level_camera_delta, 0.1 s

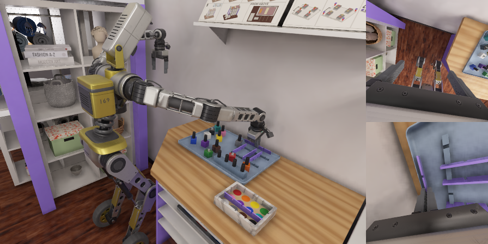R 440 597 1003, 26 94 23, -71 35 -61, 3. L -133 294 1365, 0 100 0, 69 0 -72, 110. Base. Camera 628, 2 43 90, 100 -5 0

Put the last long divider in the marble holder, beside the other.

R499494498500500500497 L500500500 B500500500
